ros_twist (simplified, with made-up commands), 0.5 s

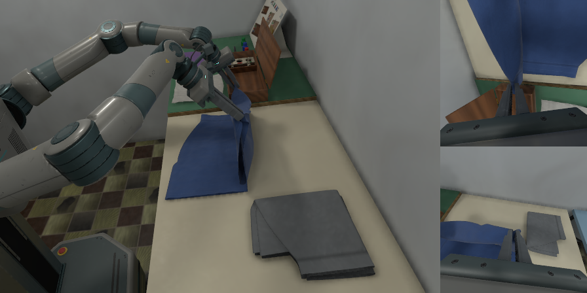R 811 -77 291, 64 -8 -76, -13 -99 0, 9. L 887 321 161, 46 11 -88, -89 12 -45, 8. Base. Camera 663 -821 810, 9 76 -64, 98 -19 -10

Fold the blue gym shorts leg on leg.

right_twist: {linear: {x: -0.012, y: 0.003, z: -0.027}, angular: {x: 0.00, y: -0.07, z: 0.00}}
right_gripper: {position: 0.004}
left_twist: {linear: {x: -0.013, y: 0.004, z: -0.010}, angular: {x: -0.01, y: -0.06, z: 0.00}}
left_gripper: {position: 0.004}
cmd_vel: {linear: {x: 0.000, y: 0.000}, angular: {z: 0.000}}
